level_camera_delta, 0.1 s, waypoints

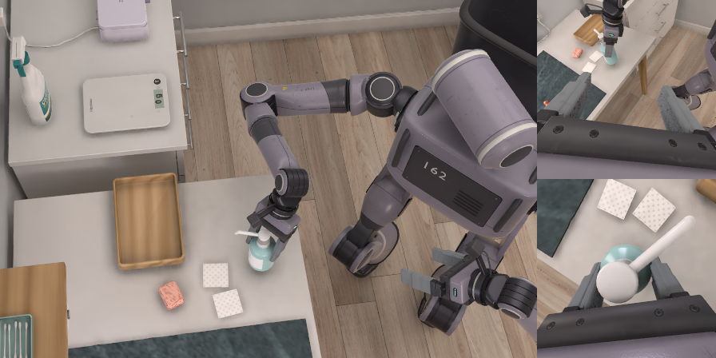R 78 1607 699, -26 91 -33, -78 1 63, 61. L 388 1380 566, -65 56 51, 74 32 59, 94. Camera 1706, 5 88 48, 100 -6 0

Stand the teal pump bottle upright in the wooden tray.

R469450504499500499490 L500500500
